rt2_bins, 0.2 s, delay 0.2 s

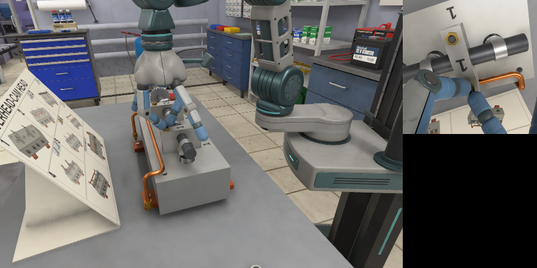R 512 238 176, 1 0 -100, 63 78 0, 2, tips 0 -12 154, 115 0 146, 0 9 153, -114 0 146. Base. Camera 386 738 413, 8 -88 -47, -100 -8 -3

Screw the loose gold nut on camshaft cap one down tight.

0 128 128 128 128 128 128 223 128 130 128 128 128 128 128 127 128 127 128 127 128 128 128
